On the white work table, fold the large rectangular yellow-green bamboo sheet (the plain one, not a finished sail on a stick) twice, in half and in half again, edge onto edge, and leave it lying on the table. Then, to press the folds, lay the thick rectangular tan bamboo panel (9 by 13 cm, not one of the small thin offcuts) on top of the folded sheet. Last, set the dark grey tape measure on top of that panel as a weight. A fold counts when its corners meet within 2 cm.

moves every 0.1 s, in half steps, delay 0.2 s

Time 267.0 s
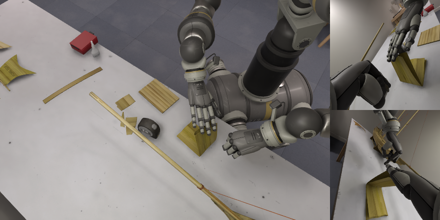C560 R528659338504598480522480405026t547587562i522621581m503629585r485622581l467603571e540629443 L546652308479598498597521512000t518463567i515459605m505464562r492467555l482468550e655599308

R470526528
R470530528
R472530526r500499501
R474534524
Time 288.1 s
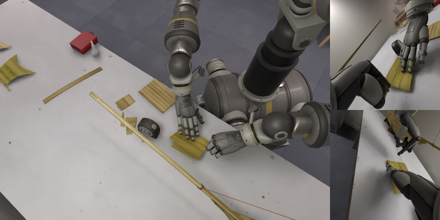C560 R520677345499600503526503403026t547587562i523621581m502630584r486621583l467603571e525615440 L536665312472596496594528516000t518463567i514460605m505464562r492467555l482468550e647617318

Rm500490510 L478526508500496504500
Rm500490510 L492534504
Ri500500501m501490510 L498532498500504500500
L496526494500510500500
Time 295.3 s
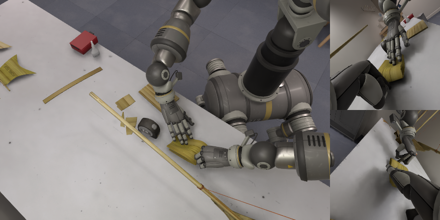C560 R510679340500600498552498415024t547587562i522621582m499627588r485622582l467601574e528611424 L530675307471596505594529484000t518463567i515464603m505464562r492467555l482468550e628598290

R530510476514492506500m514512481 Li497479505
R534510476516494506500m515511482 Li496478505
R536508476518494506500m516510482
R538508474518494506500m517510482 Li496477505
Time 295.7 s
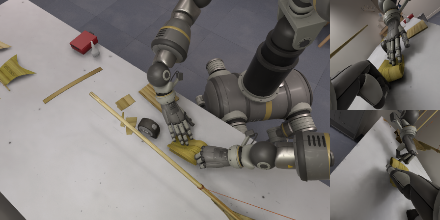C560 R511679339498600500551501414025t547587562i522621582m499629585r485622581l467602574e527611424 L530675307471596505594529484000t518463567i515464603m505464562r492467555l482468550e628598290

R538510474518492506500l500499501 Li496476505
R538510474516492506500m518509483l500502498 Li496475505
R540512474516492506500m520510482 Li496474505
R538514476516490506500m521510481
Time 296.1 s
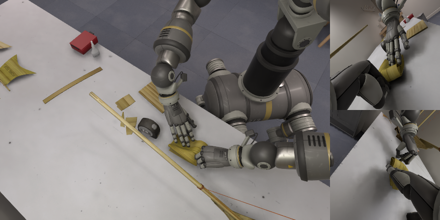C560 R512678338496600503548505412026t547587562i522621581m499629585r485622581l467601575e527610424 L530675307471596505594529484000t518463567i515463603m505464562r492467555l482468550e628598290

Rm521510481l500500499 Li496474505
R534516480i501500499m522510482l500500499
Rm523510482
Rm524510481 Li496473505
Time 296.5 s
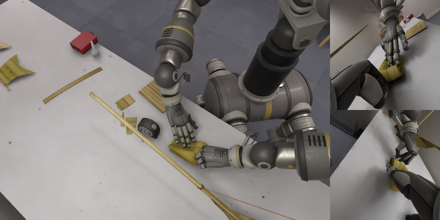C560 R513678338495600504546506412025t547587562i522620582m499628586r485622581l467602573e527610424 L530675307471596505594529484000t518463567i515463603m505464562r492467555l482468550e628598290

R528516484514486502500m525510481
R520516490512486500500m526509481 Li496472505
R512514498510488500500m527509481
R504512504508490500500i500500501 Li496471505
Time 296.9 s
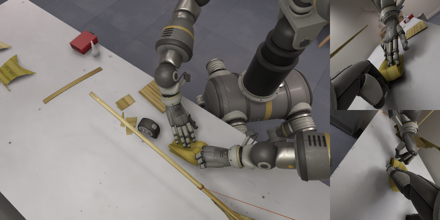C560 R512678338495600504546505412025t547587562i523621581m500629585r485622581l467603571e527610424 L530675307471596505594529484000t518463567i515463603m505464562r492467555l482468550e628598290

R500508510504492498500m525505485
R498504516498498496500i499499501m521504488
R494500518494504496500i499498502m514501492r496500500 L496516504i496470505
R494498516494506494500m510500495r494500499 L496508504i496471504
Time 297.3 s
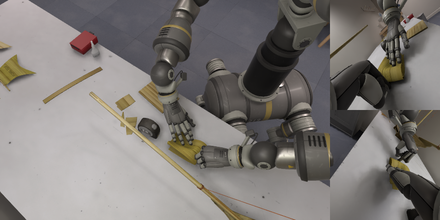C560 R511678341498600502546502411029t547587562i524622580m513635577r489623580l467603571e526612429 L530675307471596505594529484000t518463567i515463603m505464562r492467555l482468550e628598290

R494500512496504496500m490496510r497500499 L498492500500498498500i498483500
Ri497500500m486495511r498500499 L500472500500494500500
Ri497501499m487496509r499500498 L504462502500490502500i500498500
Ri499501499m492496506r500500498 L506460502500486502500i500501500
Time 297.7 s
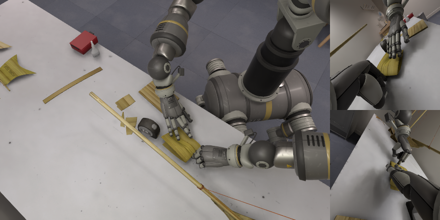C560 R509678344501600496542496409027t547587562i524619583m517634577r483622581l467603571e525613434 L529674307472596505595528486000t518463567i511436608m505464562r492467555l482468550e630598291

Rm491497503r501501497 L504464500500486500500i500503500
R500506502m492498502r502501496 L504474500500490500500i501511499
Rm492499500r502502495 L502488500500494500500i502517498
Rm495499500r502502494 L502498500i502515498
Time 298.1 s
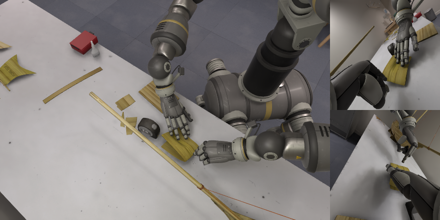C560 R509677344501600496543496410025t547587562i522620582m504628586r483623581l467603571e525613434 L530664307470596502595530495000t518463567i511440608m505464562r492467555l482468550e637600296

Rm497499500r501500500 Li502511498
Rm499499499r501499504 Li501505499
Rm500499499r501498505 Li501506498
Rm500499498 L494502500
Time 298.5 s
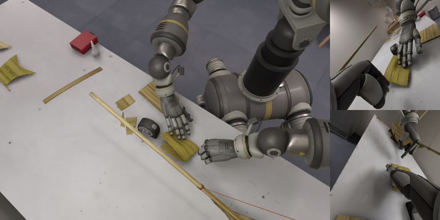C560 R509677344501600496543496410025t547587562i522620582m500628587r485624578l467603571e525613434 L530664307470596501595530496000t518463567i514456606m505464562r492467555l482468550e638601296

Rm501500497r500498502 L484498502500498502500
Rm501502495 L470496506500496502500i500501500
Rm501501497 L454494512500492502500i500501500
Rm502502497 L448498515
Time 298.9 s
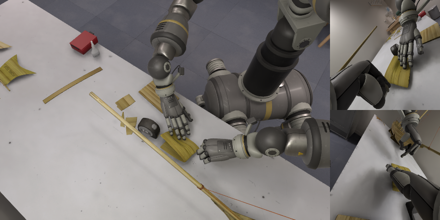C560 R509678344501600496543496410025t547587562i522620582m501629583r485623581l467603571e525613434 L528663307470595501595530497000t518463567i515460604m505464562r492467555l482468550e636604297

Rm502502497r500498503 L450506515500496500500i500499500
Rm502499502r500497504 L464516510i500499500
Rm501498504 L482522506
Rm501497506r499496504 L496526502
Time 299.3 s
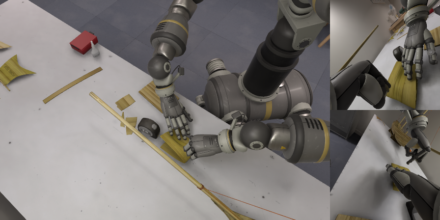C560 R509678344501600496543496410026t547587562i522620582m503632579r485624579l467603571e525613434 L517663310469595500595531501000t518463567i515461604m505464562r492467555l482468550e628614300

Rm501497505r499496504 L500528500i500499500
Rm501497505 L500526498
L502524498
R502494502500502500500 L502518498
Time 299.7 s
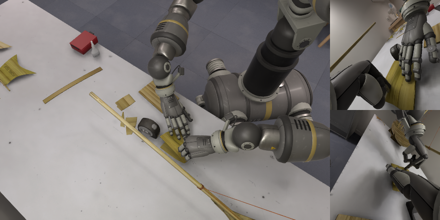C560 R509678344501600496543496410025t547587562i522620582m504630584r485621582l467603571e525613434 L516668311469595500595531501000t518463567i515462604m505464562r492467555l482468550e627616302

R506484504498506498500 L502512500500500500500
R504474508494512496500m501497503r500501499 L502508502
R502466514490516496500e485498550
R498468518490518496500m500498502r500502498
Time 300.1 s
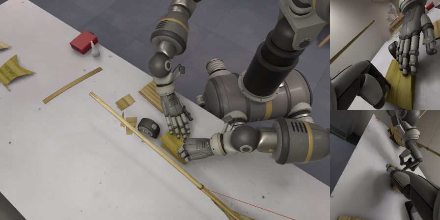C560 R510675344502600494540494408025t547587562i522620582m504629585r485620584l467603571e524614438 L516671310468595500595532501000t518463567i515462604m505464562r492467555l482468550e627617303

R496476516492518496500
R496488510494512498500
Rm499501499 L502506500
hold
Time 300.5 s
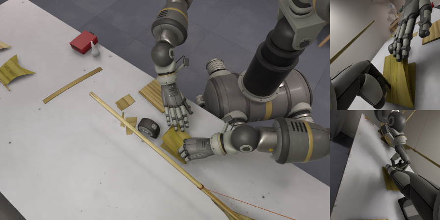C560 R510669348503599487527487405024t547587562i522620582m504627587r485622582l467603571e522614448 L516671311468595500595532501000t518463567i515462604m505464562r492467555l482468550e627617303

Li499498501
Rm500501499
R500500500 Li499497501
Li499496501
Li499496501
Li499496501
R500498504 L502508500i499495501
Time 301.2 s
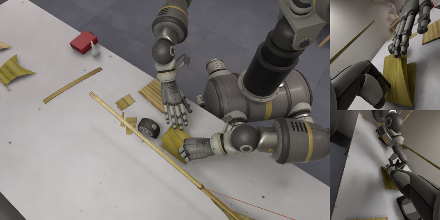C560 R510669348503599487527486405025t547587562i522620582m504629586r485622582l467603571e522614448 L516671311468595500595532501000t518463567i515460604m505464562r492467555l482468550e627617303

R502492512 L506514502
R504482526 L514514504i499494501
R506472540 L524512504i499496501
R505470550502500500500 L532510506
R499476556504496500500 L534510506i500501499
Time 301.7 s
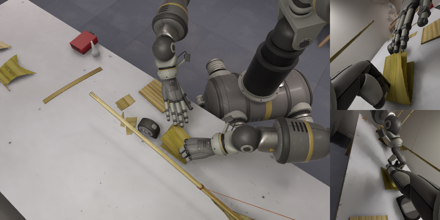C560 R510666352503599487527486405025t547587562i522620582m504629586r485622582l467603571e521613455 L518671311468595500595532501000t518463567i514456606m505464562r492467555l482468550e629616304

R492484548504494500500 L532510506i500503499
R492490534504496500500 L528510504i500505498
R496494520504498500500 L520510504i501505498
R498498508 Li501504498
